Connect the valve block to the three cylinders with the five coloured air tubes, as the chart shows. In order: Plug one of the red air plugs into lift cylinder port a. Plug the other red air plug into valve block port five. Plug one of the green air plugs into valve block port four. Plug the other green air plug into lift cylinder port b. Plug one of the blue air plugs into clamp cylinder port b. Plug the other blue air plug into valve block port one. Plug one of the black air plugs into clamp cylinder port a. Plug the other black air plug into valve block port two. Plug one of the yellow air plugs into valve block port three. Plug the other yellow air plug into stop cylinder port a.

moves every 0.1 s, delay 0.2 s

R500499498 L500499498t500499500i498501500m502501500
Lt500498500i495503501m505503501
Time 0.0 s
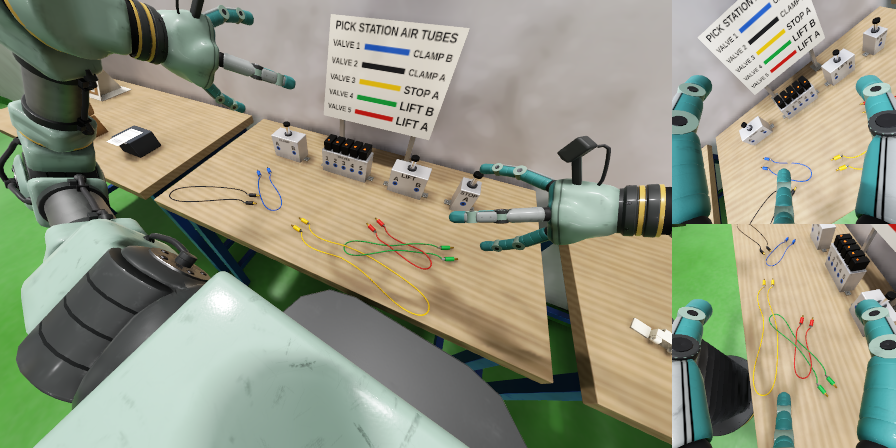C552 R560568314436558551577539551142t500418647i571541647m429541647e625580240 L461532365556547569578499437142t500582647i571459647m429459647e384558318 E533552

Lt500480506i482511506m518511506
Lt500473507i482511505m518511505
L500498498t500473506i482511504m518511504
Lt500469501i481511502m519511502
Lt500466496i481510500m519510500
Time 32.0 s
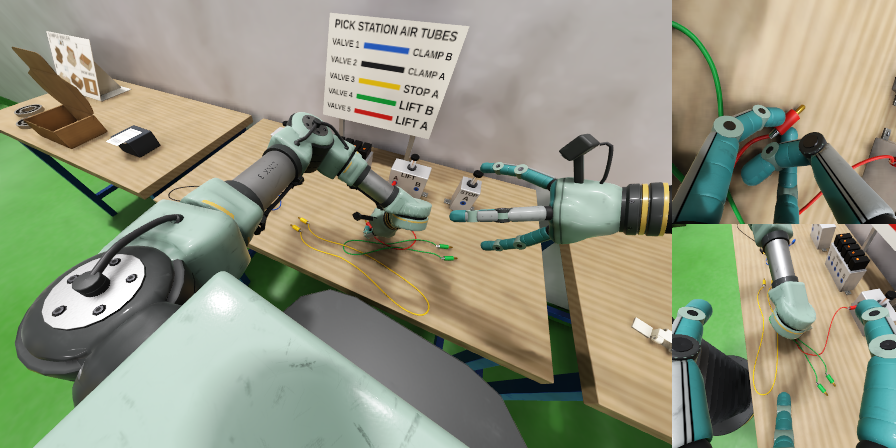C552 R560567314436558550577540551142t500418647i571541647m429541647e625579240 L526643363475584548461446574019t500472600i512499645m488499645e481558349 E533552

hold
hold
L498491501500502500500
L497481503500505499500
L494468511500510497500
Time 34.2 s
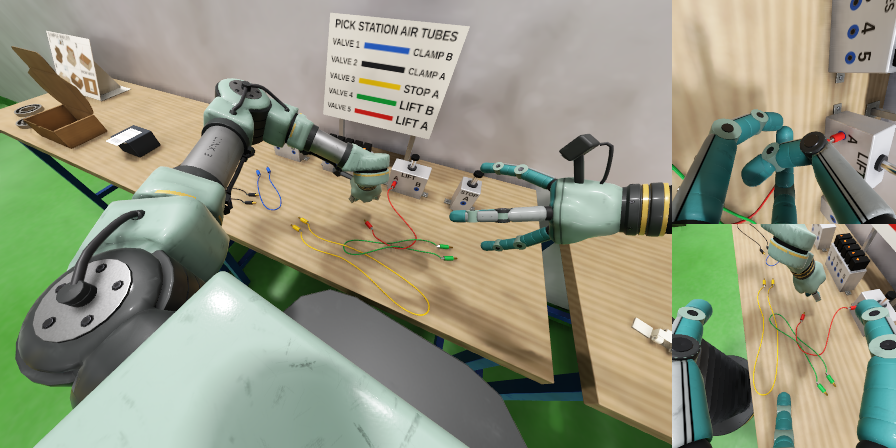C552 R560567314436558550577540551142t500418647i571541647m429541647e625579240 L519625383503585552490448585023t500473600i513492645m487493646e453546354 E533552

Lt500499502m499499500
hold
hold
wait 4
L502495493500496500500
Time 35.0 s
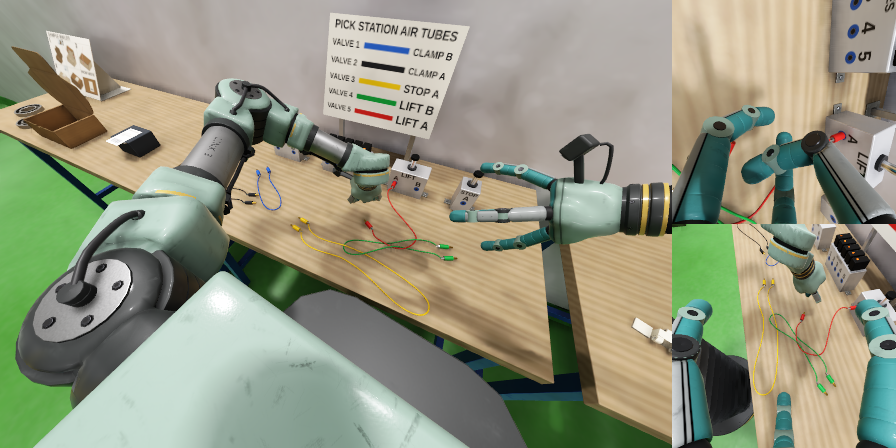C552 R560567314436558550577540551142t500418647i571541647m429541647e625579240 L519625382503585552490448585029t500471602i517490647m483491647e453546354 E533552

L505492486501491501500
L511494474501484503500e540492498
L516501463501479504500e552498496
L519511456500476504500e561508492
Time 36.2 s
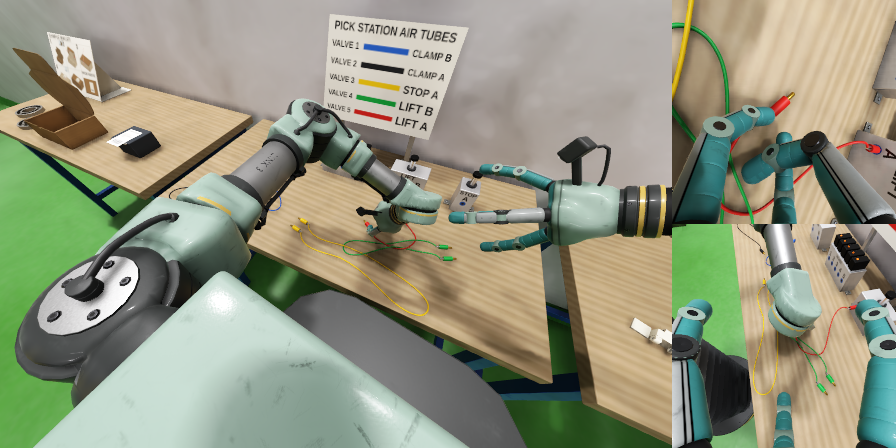C552 R560568314436558550577540551142t500418647i571541647m429541647e625580240 L527636361473584547458446572029t500471602i517490647m483491647e483553349 E533552

hold
hold
L496502503
L494506506500499501500
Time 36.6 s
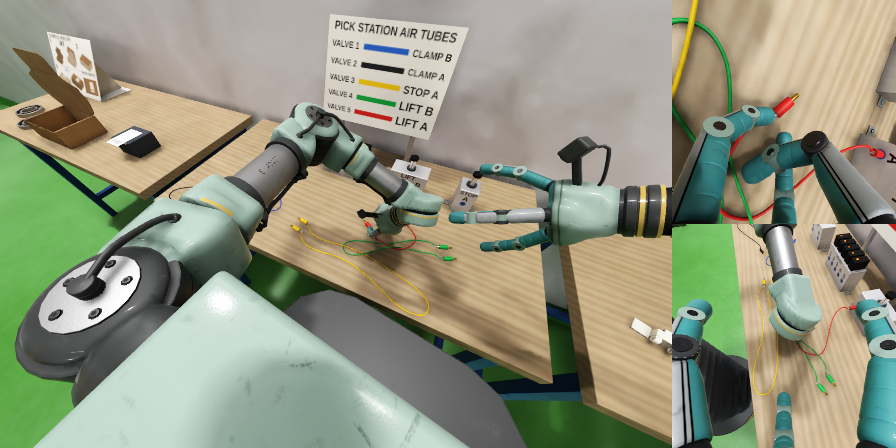C552 R560568314436558550577540551142t500418647i571541647m429541647e625580240 L528637361472584547456445572029t500472602i517490647m483491647e484554349 E533552

L492511509
L492513510
L493512509
L495510507
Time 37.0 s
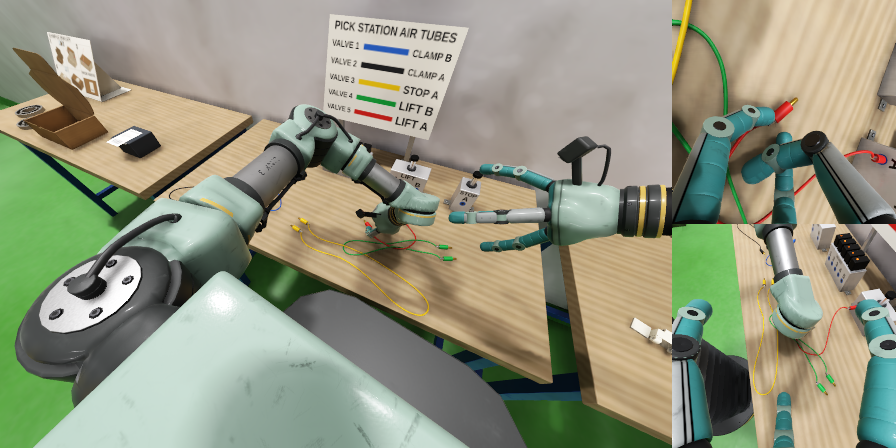C552 R560568314436558550577540551142t500418647i571541647m429541647e625580240 L526639363471584547456445571029t500471602i517490647m483491647e483556349 E533552

L497508503
L498506501
Li500498501m499498501
L498504500i501496502m499496502
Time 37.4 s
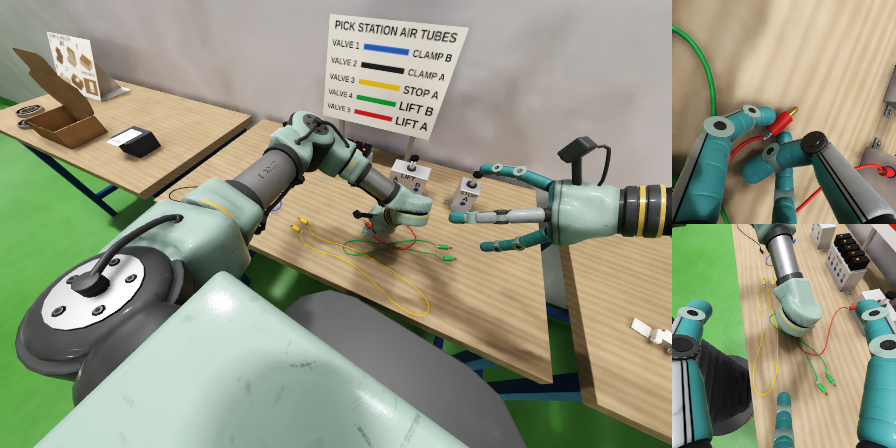C552 R560568314436558550577540551142t500418647i571541647m429541647e625580240 L525643365471584547456445571028t500472602i516492646m484492646e482558349 E533552

L498503501499500500500i501493502m499493502
Li501490503m498491503
Li501488503m497488503
Li489498500m511499500
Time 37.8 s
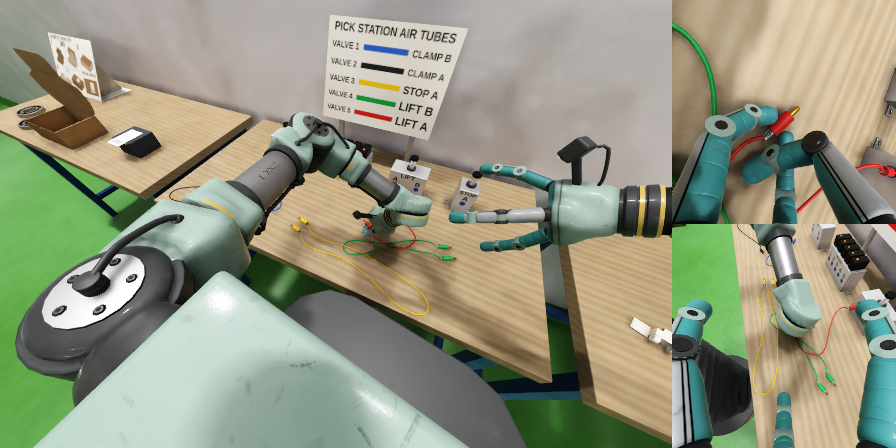C552 R560568314436558550577540551142t500418647i571541647m429541647e625580241 L525643366471584546456445571027t500471602i516493646m484493646e482558350 E533552

Li486501497m513502497
hold
Li492498498m507499498
Li493496499m506497499
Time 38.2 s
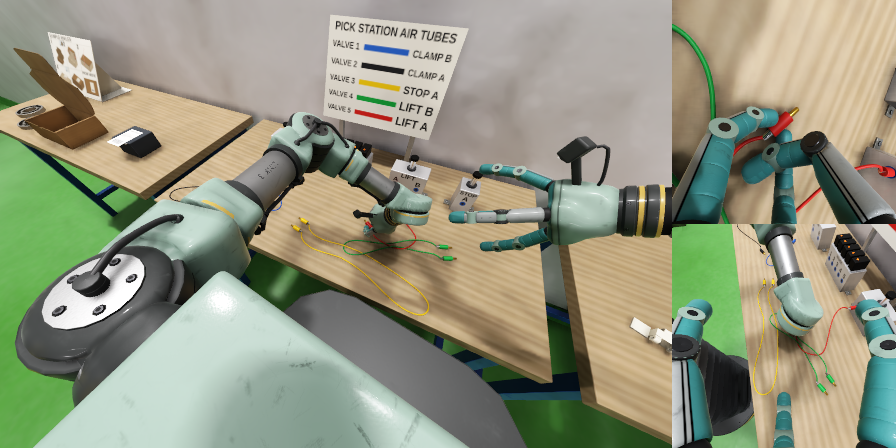C552 R560568314436558550577540551142t500418647i571541647m429541647e625580241 L525643366471584546456446572022t500471602i513494646m488494646e482558350 E533552

L497503500
Li494495500m505496500
hold
hold
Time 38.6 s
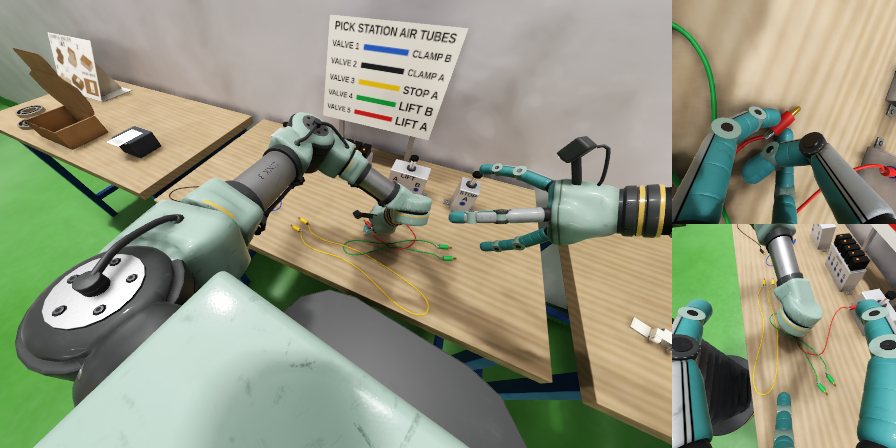C552 R560568314436558550577540551142t500418647i571541647m429541647e625580241 L525643365471584546456446571021t500471602i512495647m488494647e482558350 E533552

hold
Li483507490m516508490
hold
Li484507491
Li485502493m516502492
Lm516500493
Lt500500499
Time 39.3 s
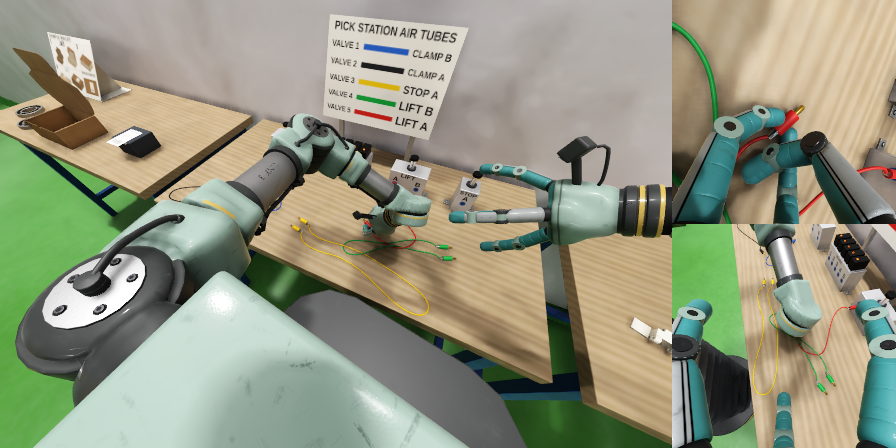C552 R560568314436558550577540551142t500418647i571541647m429541647e625580240 L525644365471584546456446572019t500472602i512500645m488500645e481559349 E533552

hold
hold
hold
L498490501500502499500
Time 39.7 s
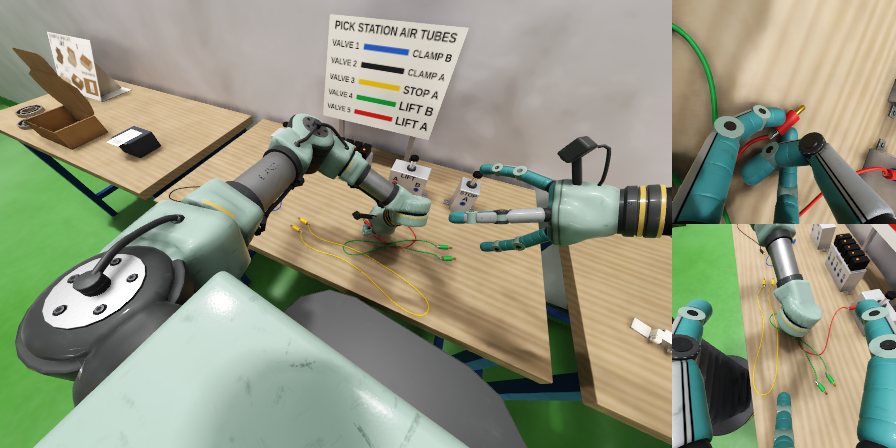C552 R560568314436558550577540551142t500418647i571541647m429541647e625580240 L525644365471584546456446572019t500471601i512499645m488500645e481559349 E533552

L497480503501506498500
L494467511501512497500
L491461518501518496500
L488462527500522496500
L486469532500523496500
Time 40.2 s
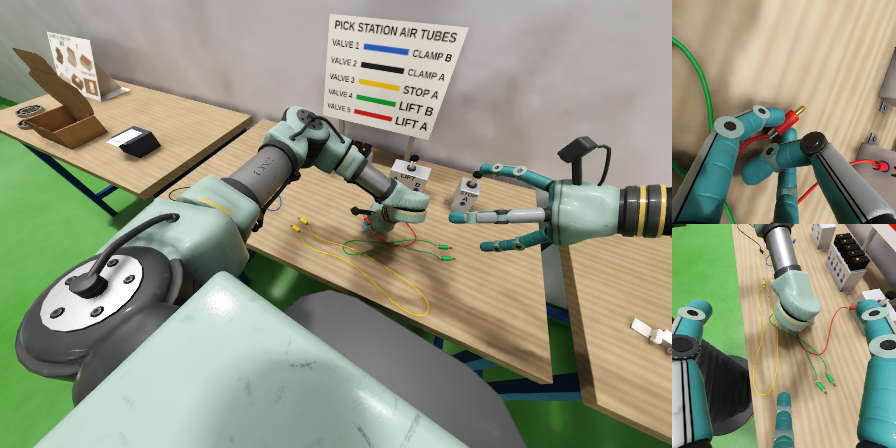C552 R560568314436558550577540551142t500418647i571541647m429541647e625580240 L524637367477584549461446575019t500471601i512499645m488499645e475552351 E533552

L485478537500523496500
L486485537500522496500
L490490527500516497500
hold
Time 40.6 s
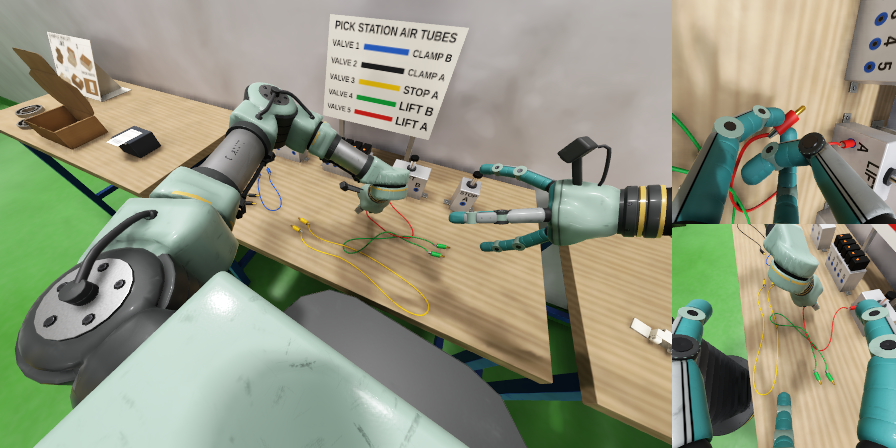C552 R560568314436558550577540551142t500418647i571541647m429541647e625580240 L520628378495585552480448583019t500472601i512499645m488499645e458546354 E533552

hold
L500498499
hold
hold
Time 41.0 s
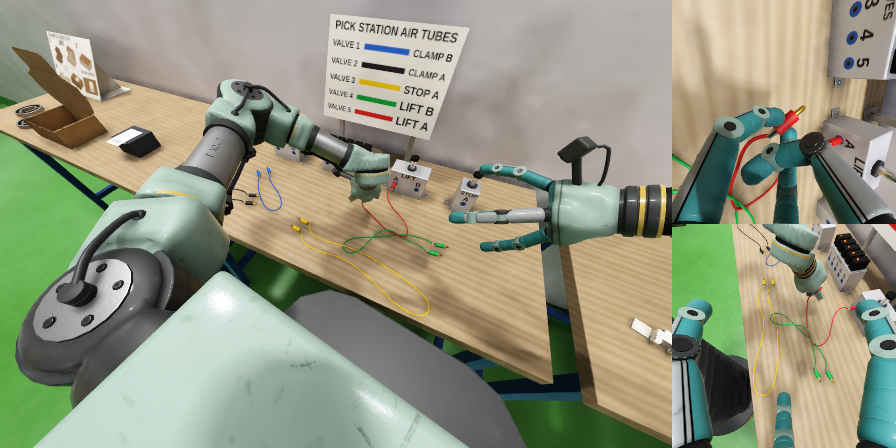C552 R560568314436558550577540551142t500418647i571541647m429541647e625580240 L519626384502585553488448585019t500471601i512499645m488499645e453546354 E533552

hold
hold
hold
hold
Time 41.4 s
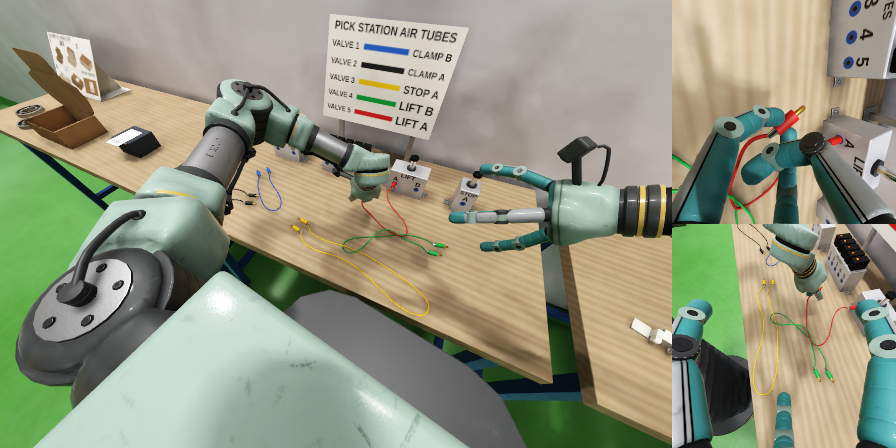C552 R560568314436558550577540551142t500418647i571541647m429541647e625580240 L518626384502585553488448584019t500472601i512499645m488499645e453546354 E533552

hold
hold
L495498513500508499500
L491498528499516498500
L486500541499522497500
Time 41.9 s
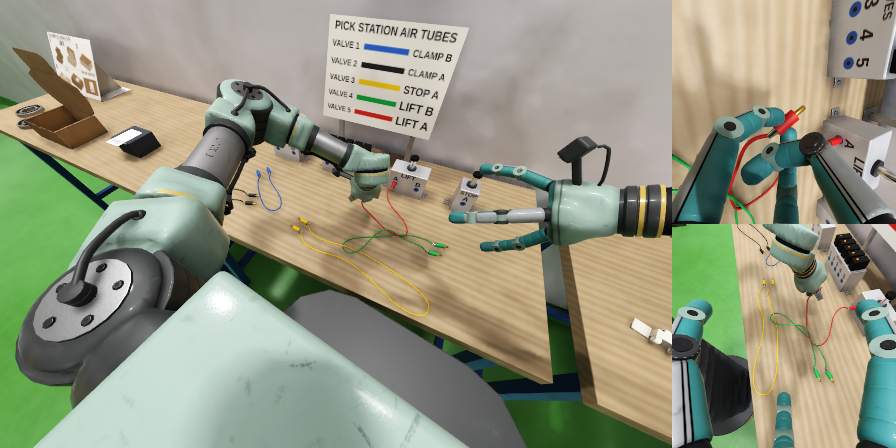C552 R560568314436558550577540551142t500418647i571541647m429541647e625580240 L518626384502585553488448584019t500471601i512499645m488499645e453546354 E533552

L487503543498524496500
L488507543498524496500
L491510542498523496500
L494513538499521496500e495513499
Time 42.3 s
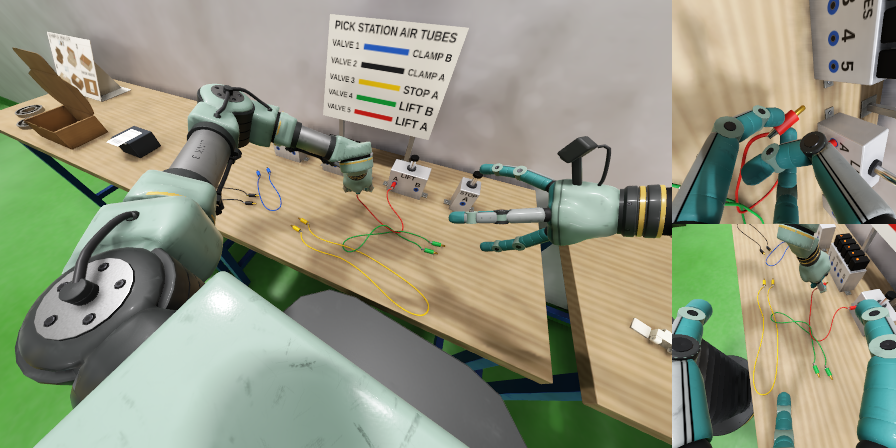C552 R560568314436558550577540551142t500418647i571541647m429541647e625580240 L515627396517586549507450586019t500472601i512499645m488499645e441549353 E533552

L498514532499517496500
L500513522499513497500
L501509514500508498500
L501504506
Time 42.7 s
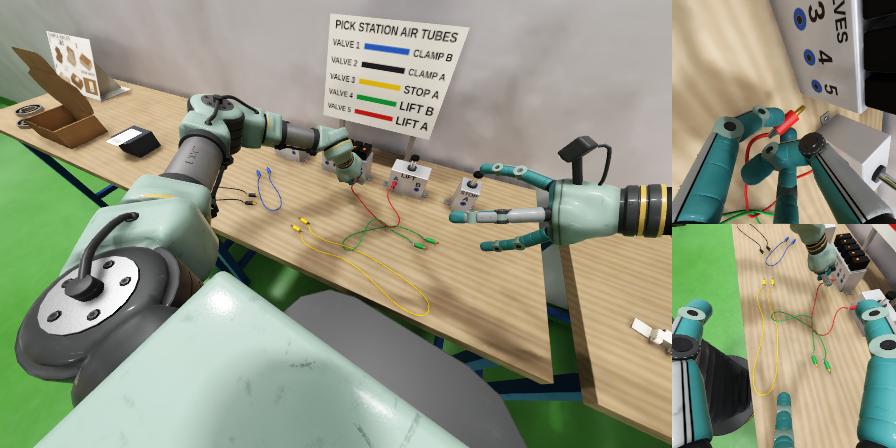C552 R560567314436559550577540551142t500418647i571541647m429541647e625579240 L514632409531586541525451584019t500471601i512499645m488499645e440552352 E533552

hold
hold
hold
hold
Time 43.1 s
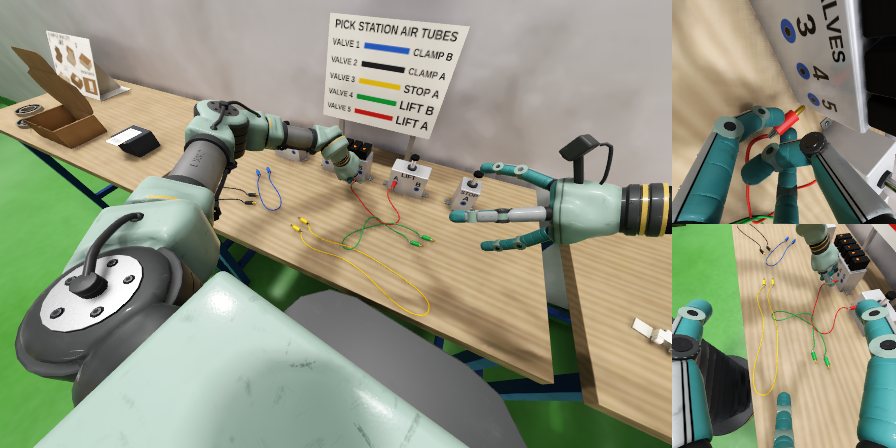C552 R560567314436558550577540551142t500418647i571541647m429541647e625579240 L514633412534585539528451582019t500471601i512499645m488499645e440554352 E533552

hold
hold
L500499497
L500499497500501500500
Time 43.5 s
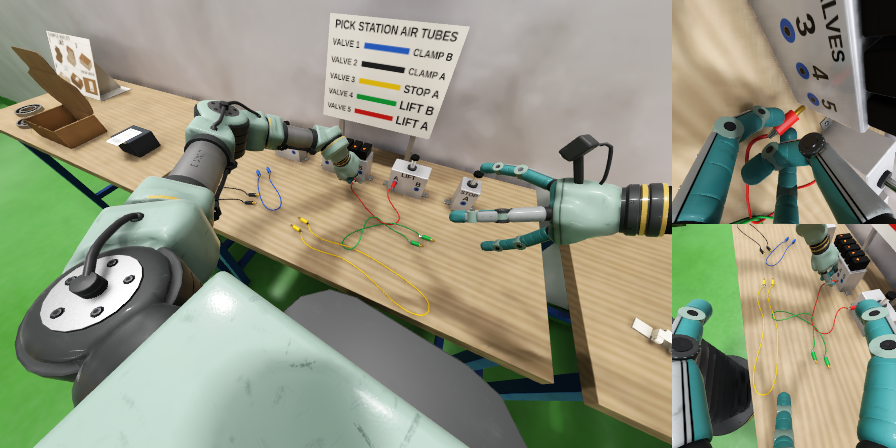C552 R560567314436558550577540551142t500418647i571541647m429541647e625579240 L514634412534585539528451582019t500472601i512499645m488499645e440554352 E533552

hold
L500498498
hold
hold
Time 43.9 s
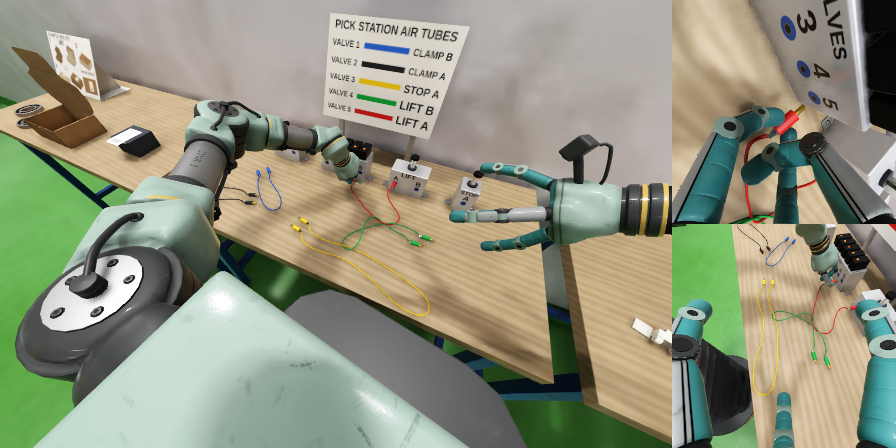C552 R560567314436558550577540551142t500418647i571541647m429541647e625579240 L514634411535585539529451582019t500471601i512499645m488499645e440554352 E533552

hold
hold
L501498501499500500500
L503498504
L503498506
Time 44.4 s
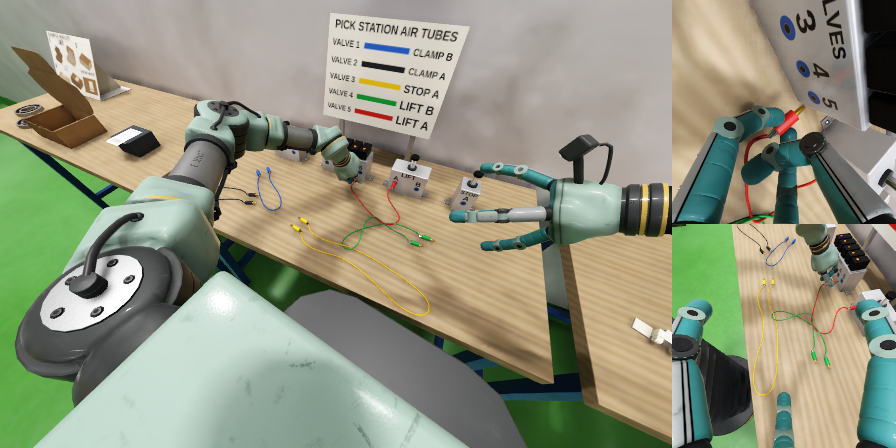C552 R560567314436558550577540551142t500418647i571541647m429541647e625579240 L514634411535585539529451582019t500472601i512499645m488499645e440554352 E533552

L503498505499500501500
L502498504
L502498503
L502498504
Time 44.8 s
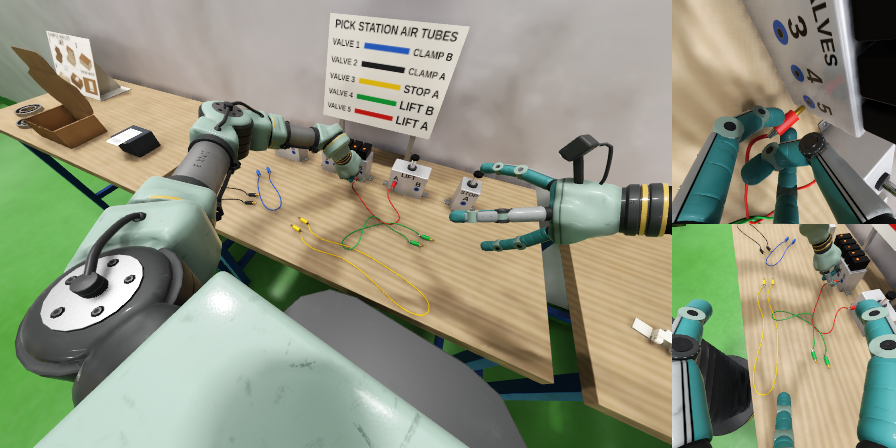C552 R560567314436558550577540551142t500418647i571541647m429541647e625579240 L515634413534586538529452583019t500471601i512499645m488499645e442554352 E533552

L502498504
L502498503
hold
hold
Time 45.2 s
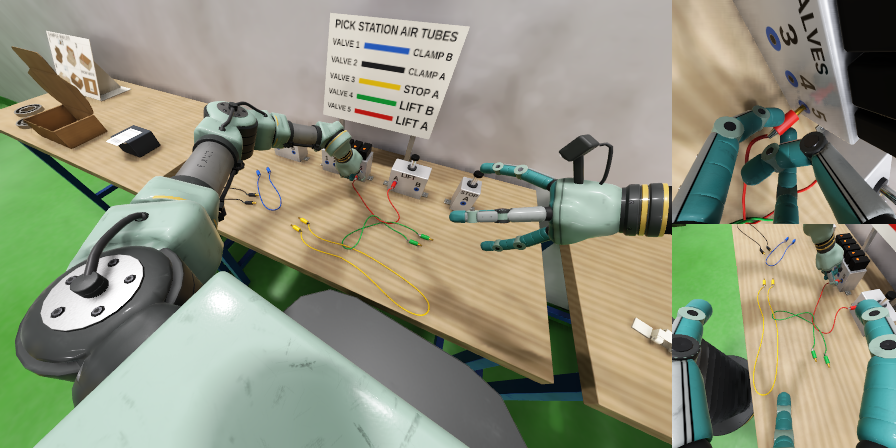C552 R560567314436558550577540551142t500418647i571541647m429541647e625579240 L516634415534586537529453583019t500471601i512499645m488499645e444554353 E533552

hold
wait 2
L500498500
L501498501501500501500
L502498501504500507500
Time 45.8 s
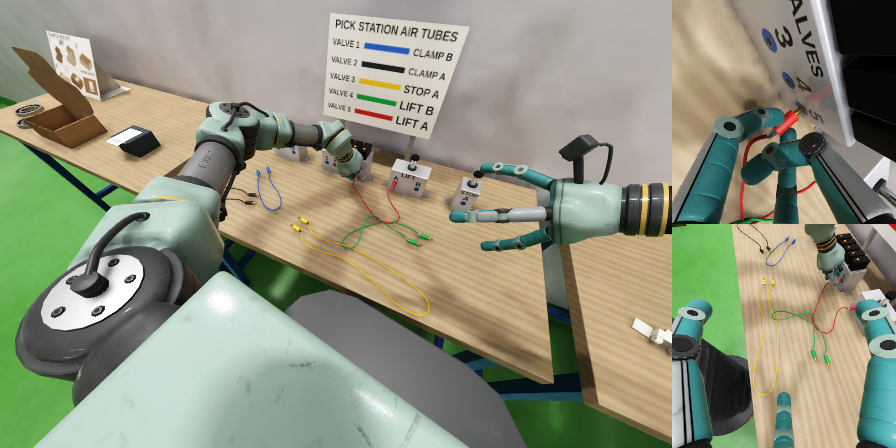C552 R560567314436558550577540551142t500418647i571541647m429541647e625579240 L516633416534586537529453583019t500471601i512498645m488498645e445555353 E533552

L504498500507500513500
L505498499509500519500
L505497500509500519500
L503497501504500508500
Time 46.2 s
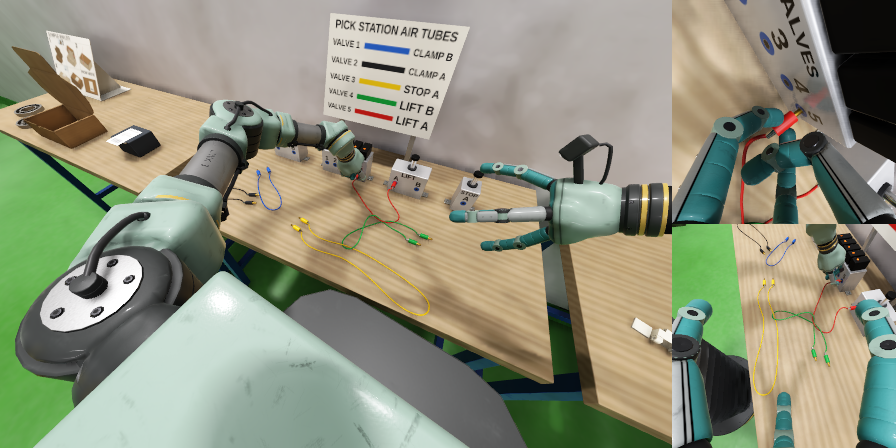C552 R560567314436558550577540551142t500418647i571541647m429541647e625579240 L517634416526587541534452581019t500471601i512497645m488497645e451552353 E533552

L501497502498500494500
L498498503493500484500
L496499504491500480500
L497498503493500485500
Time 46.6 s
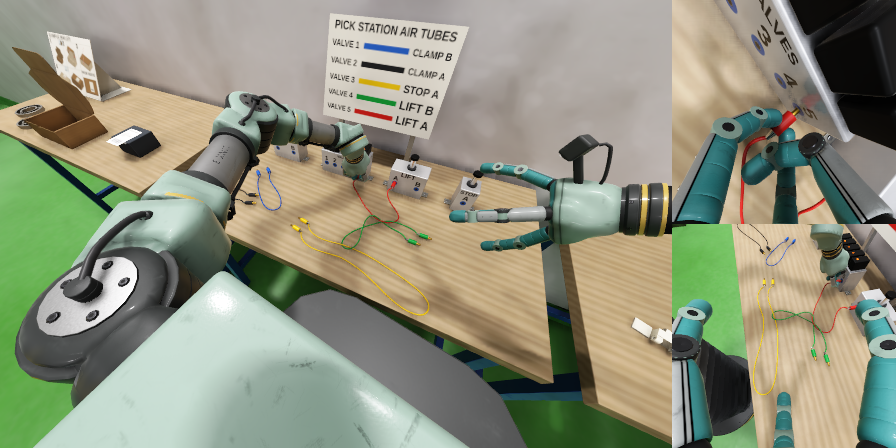C552 R560567314436558550577540551142t500418647i571541647m429541647e625579241 L517633417520588544537452579020t500472601i512496646m488497645e451552354 E533552

hold
hold
hold
hold
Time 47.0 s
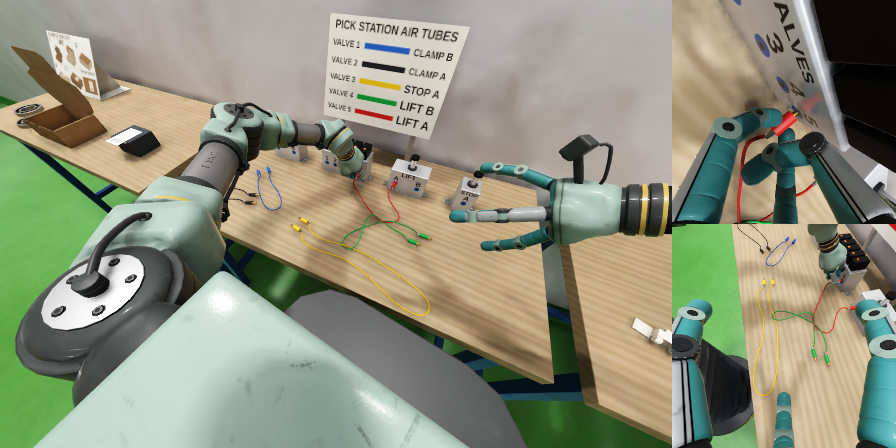C552 R560567314436559550577540551142t500418647i571541647m429541647e625579240 L517633417534586537530453583020t500471601i512496646m488496645e447555353 E533552

hold
Lt500500501i503497499m497497499
Lt500501499i507496499m493496499
Lt500501498i507496499m493496499
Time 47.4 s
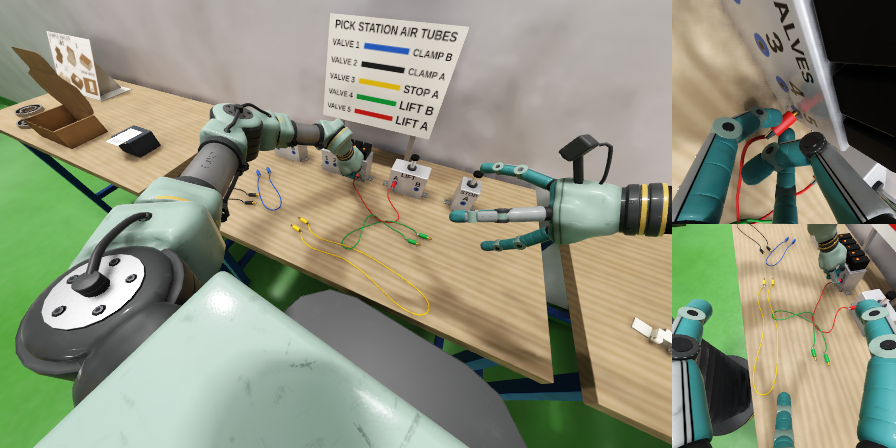C552 R560567314436558550577540551142t500418647i571541647m429541647e625579240 L517633418534586537530453583020t500472601i512496646m488496645e447555353 E533552

Li508496499m492496499
Li503497501m497497501
Lt500500501i499499502m501498502
Lm503499502
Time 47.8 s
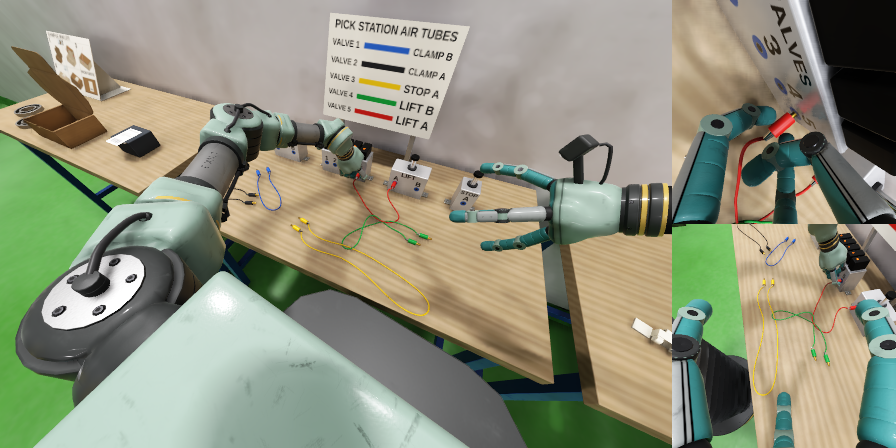C552 R560567314436558550577540551142t500418647i571541647m429541647e625579240 L517633418534586537529453583031t500473600i519492644m480492644e447555353 E533552

Li497500501m503500501
Lt500499502
hold
hold
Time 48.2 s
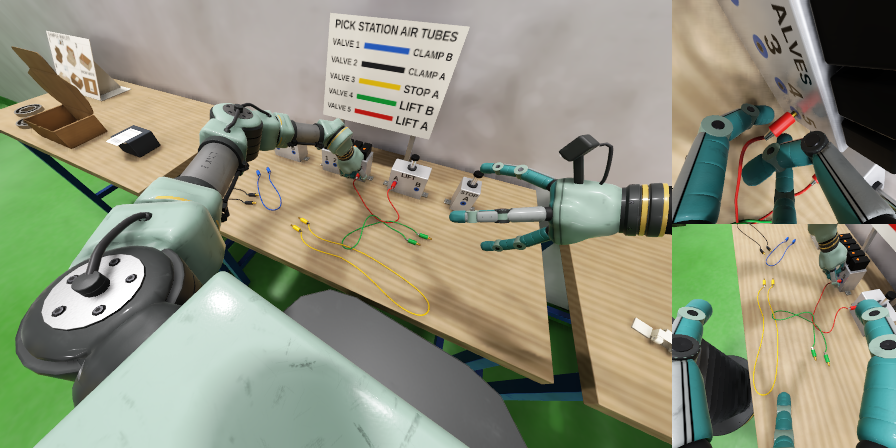C552 R560567314436558550577540551142t500418647i571541647m429541647e625579240 L517633418534586537529453583029t500472602i517490646m483491646e447555353 E533552

L498499493501499499500
L496500488
L494500487e492496499
L495499490501500499500
hold
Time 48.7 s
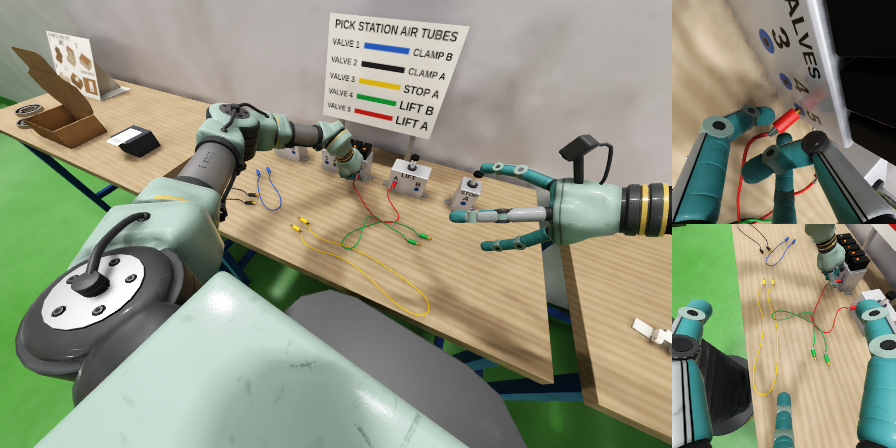C552 R560567314436558550577540551142t500418647i571541647m429541647e625579240 L516634415534586538528452583029t500471602i517490646m483491646e444555352 E533552

L499499496
hold
hold
hold
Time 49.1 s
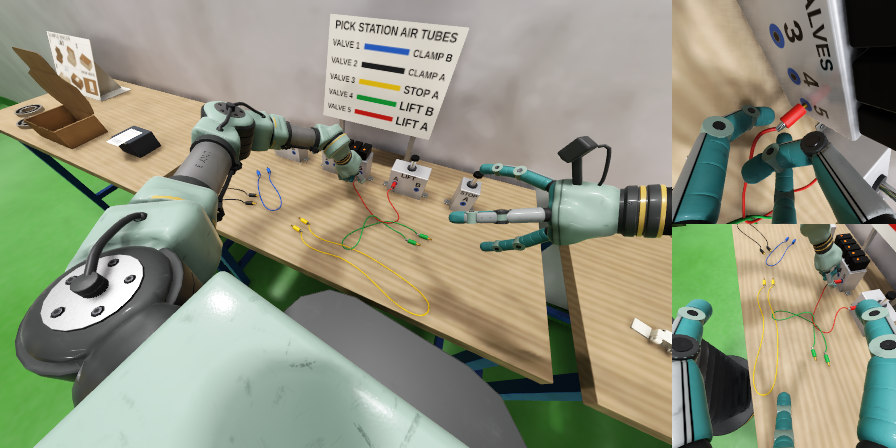C552 R560568314436558550577540551142t500418647i571541647m429541647e625580240 L515634414535585539528451583029t500471602i517490646m483491646e443554352 E533552

Li492504500m508504500
Li490506498m510505499
Li489506497m510505498
Li490506496m510506496
Li489506495m512507494
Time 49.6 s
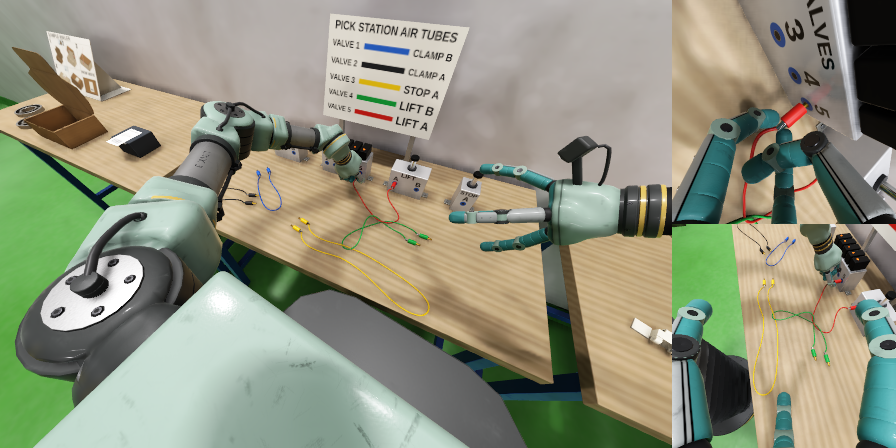C552 R560567314436558550577540551142t500418647i571541647m429541647e625580240 L515634414535585539528451583018t500471602i510495646m490494646e443554352 E533552

Li488506494m512506494
Li486506493
Lt500500498i485505492
Lt500501498i483504491
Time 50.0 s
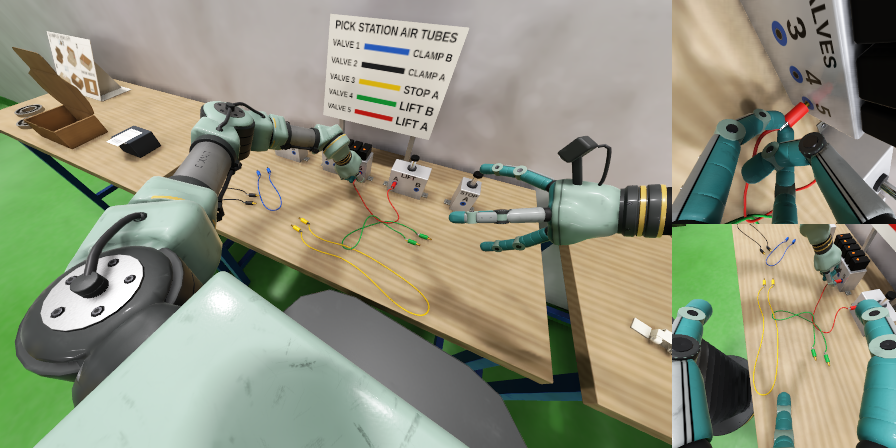C552 R560567314436558550577540551142t500418647i571541647m429541647e625580240 L515634414535585538528451583016t500472602i508497645m490497646e443554353 E533552

Li482503490
hold
hold
L502497503
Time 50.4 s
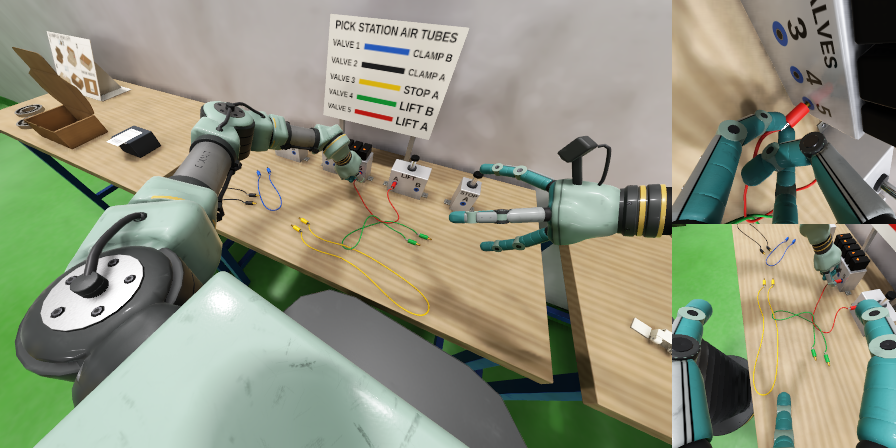C552 R560567314436558550577540551142t500418647i571541647m429541647e625580240 L515634414535585538528451583015t500472600i506497645m489497646e443554353 E533552

L504496506501500501500
L505496509
L506496511
L506496512t500499502i496506497
L506496512502500501500t500500499i494512494
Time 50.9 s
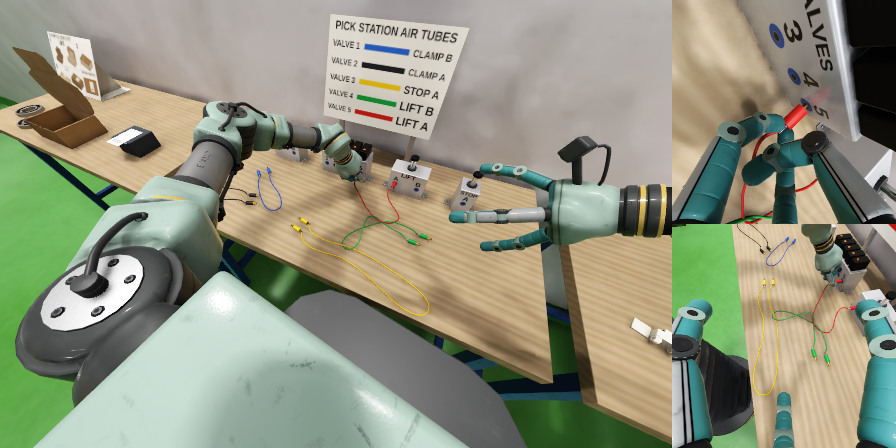C552 R560567314436558550577539551142t500418647i571541647m429541647e625580241 L516634415534586538529452583017t500473601i505493645m488494647e445555353 E533552

L507496511505500506500i492519490
L508496509508500513500
L508496506511500518500i491520489
L508495506511500518500
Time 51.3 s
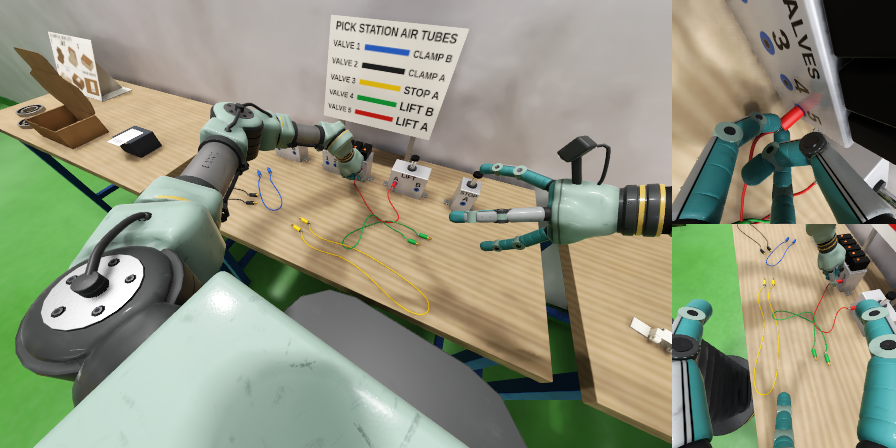C552 R560567315436558550577539551142t500418647i571541647m429541647e626580241 L517634418532586539530452582019t500472600i508492646m490492647e448555354 E533552

L506496508506500507500
L503495509499500494500
L501495510494500483500
L499496510493500480500
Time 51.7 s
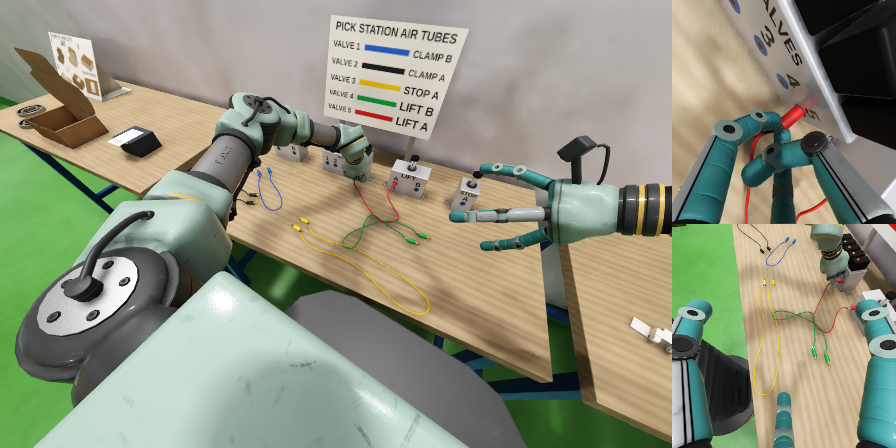C552 R560567315436558550577540551142t500418647i571541647m429541647e625580241 L517634418516588546539452579018t500472599i510493646m492492646e455552355 E533552

L499496506496500484500
L498497501
L498498496501501496500
L498498494
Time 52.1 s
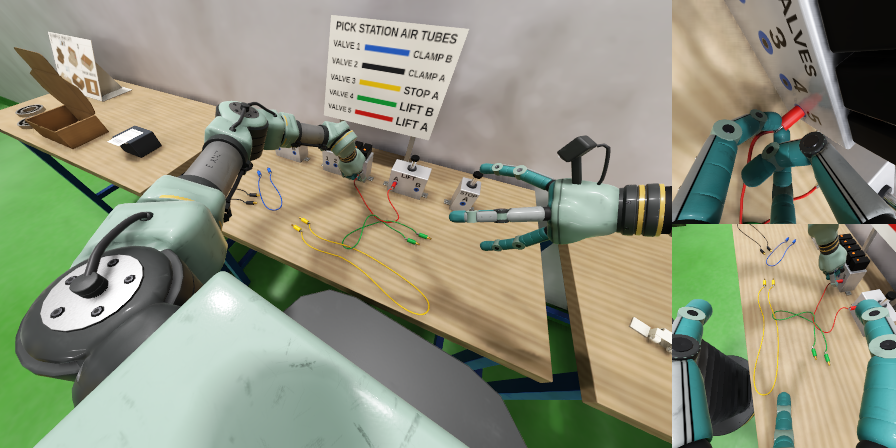C552 R560567315436558550577539551142t500418647i571541647m429541647e626580241 L517634417532587538529453583017t500473600i509495645m491493646e448555354 E533552

L498497494
L498496495t500500501i490510493m511503495
Li490506494m511500495
Li490504495
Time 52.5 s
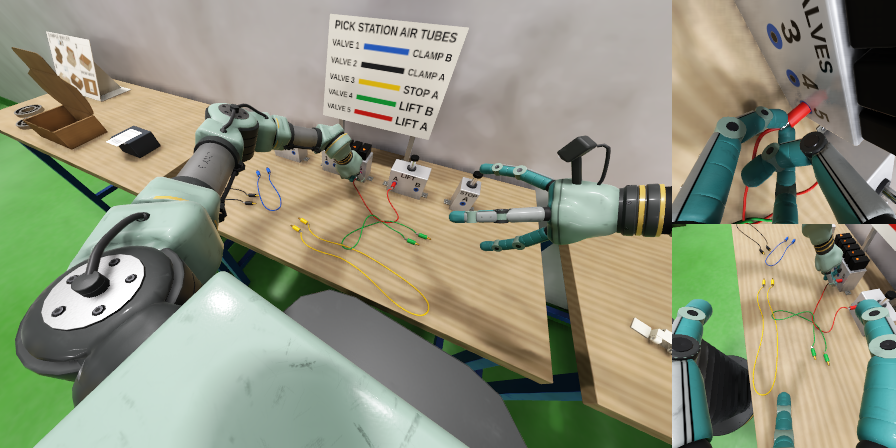C552 R560568314436558550577540551142t500418647i571541647m429541647e625580240 L516635414534586538529452583015t500472600i509502644m491500645e443555352 E533552

Lt500499502i491503495
hold
Li491504495
hold
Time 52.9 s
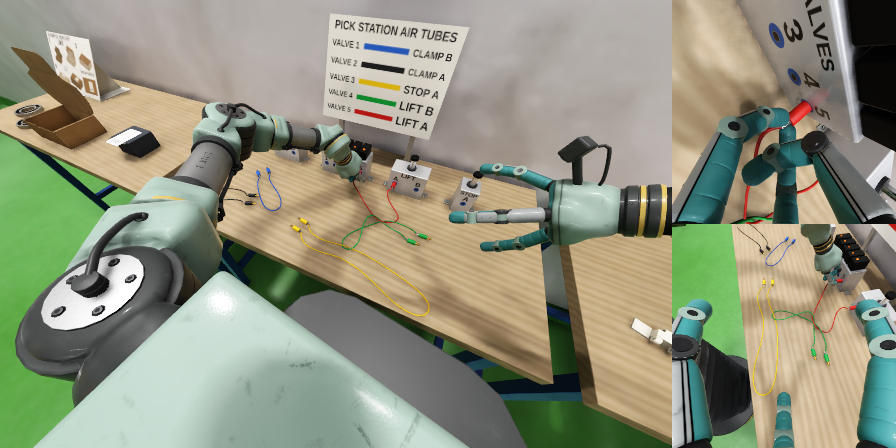C552 R560567314436558550577540551142t500418647i571541647m429541647e625580240 L515635414534586539529451582015t500472601i510503644m492500645e443555352 E533552

hold
hold
L499496497
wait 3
Li506496500m493496500
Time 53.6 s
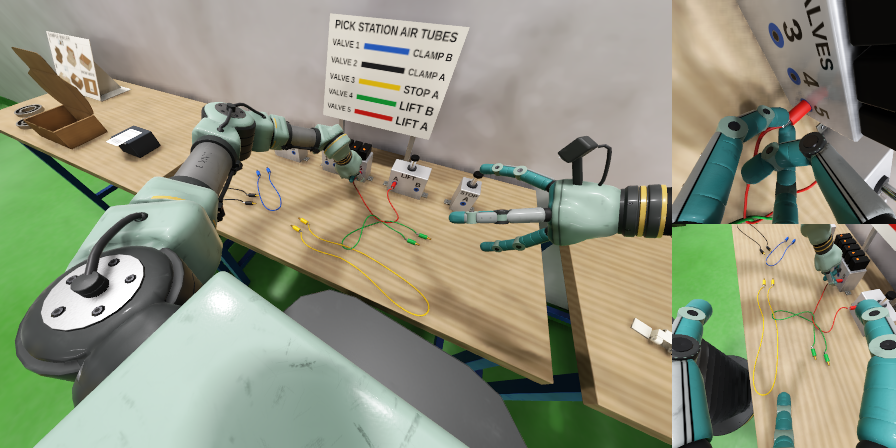C552 R560567314436558550577540551142t500418647i571541647m429541647e625579240 L515634414534586539529451582016t500471602i510503644m492499645e443555352 E533552

Li507496499
L499497498i507495499m492496499
Lt500501499i508493501m492495500
Lt500501498i504493502m495495501
Li501494503m498496502
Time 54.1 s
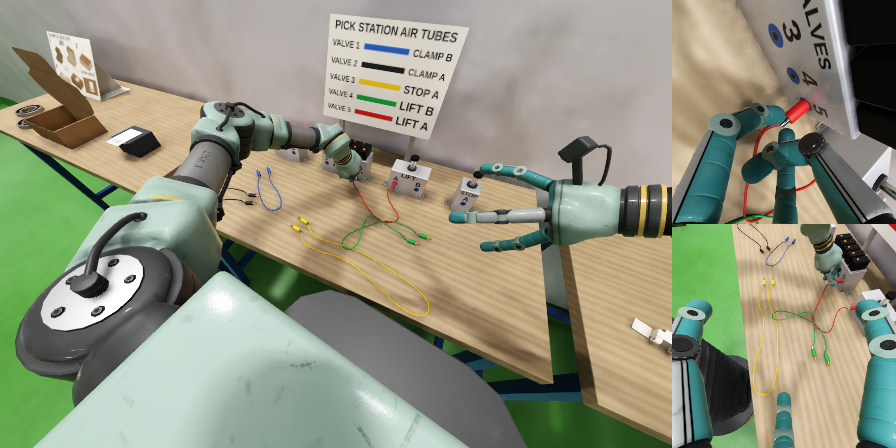C552 R560567314436558550577540551142t500418647i571541647m429541647e625580240 L515634414535585539529451582023t500471602i515500643m486496645e443554352 E533552

Li498496502m501498502
Li498497501
Lt500500501
hold
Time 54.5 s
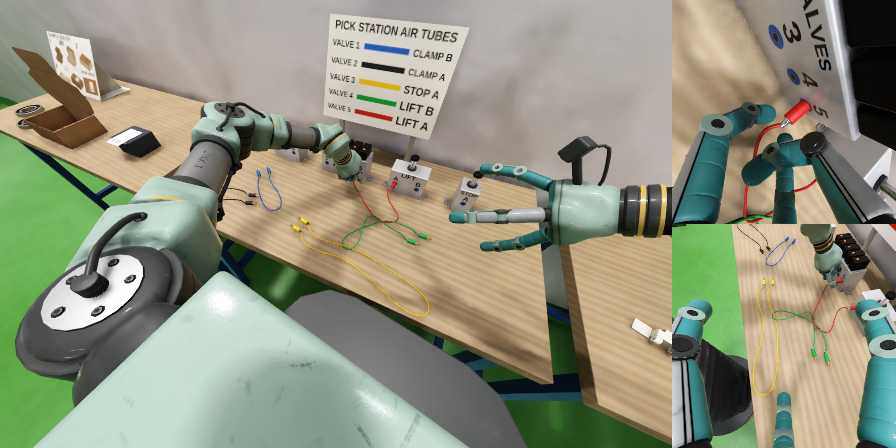C552 R560568314436558550577540551142t500418647i571541647m429541647e625580240 L515634414534585539529451582029t500472600i518492646m482491646e443555352 E533552

Lt500499502
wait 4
L500499498
hold
hold
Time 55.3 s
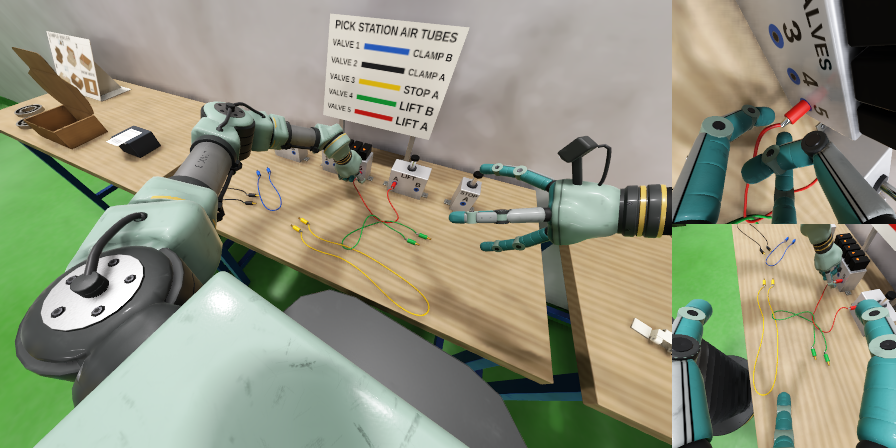C552 R560567314436558550577540551142t500418647i571541647m429541647e625580240 L515634414534585539529451582029t500471602i517491646m483491647e443555352 E533552

L500499499
hold
hold
L500492491501505501500
L501486484502510501500
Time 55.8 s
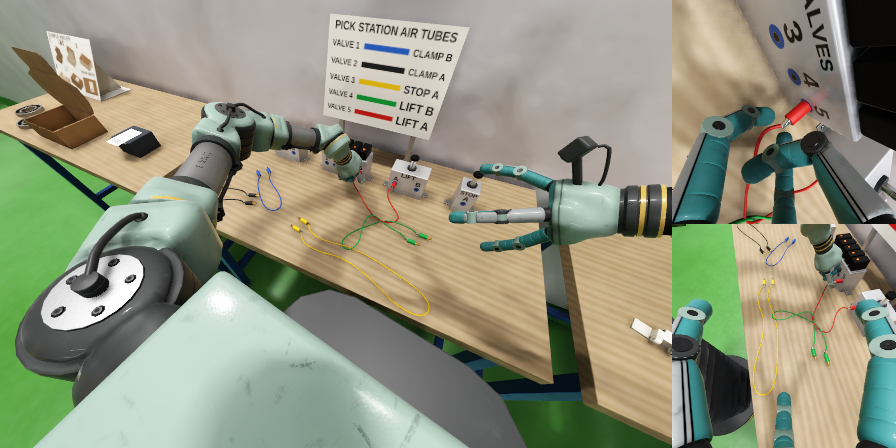C552 R560567314436558550577540551142t500418647i571541647m429541647e625580240 L515634414534586539529451582029t500471602i517491646m483491647e443555352 E533552

L505481475503517502500e491485500
L510481469503521502500
L516483465502524502500
L520486464502525502500
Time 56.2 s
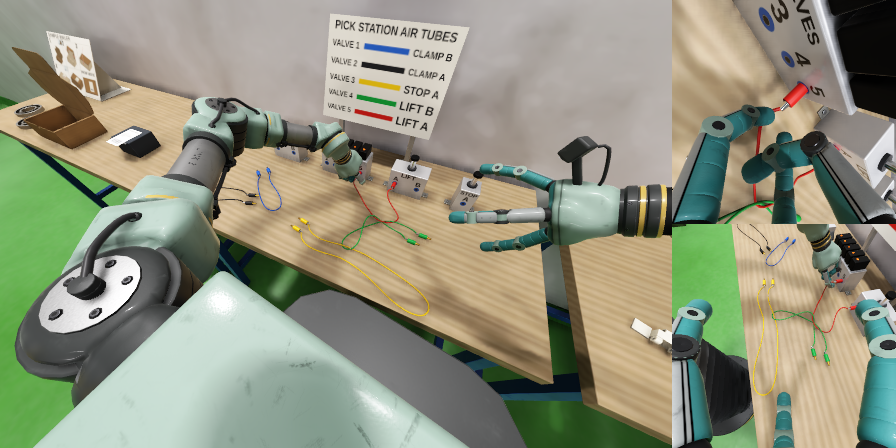C552 R560568314436558550577540551142t500418647i571541647m429541647e625580240 L517630408539585535542450575029t500471602i517490646m483491647e439551352 E533552

L524490464502525502500
L526491465502525501500
L528494465502525501500
L528495465502525500500
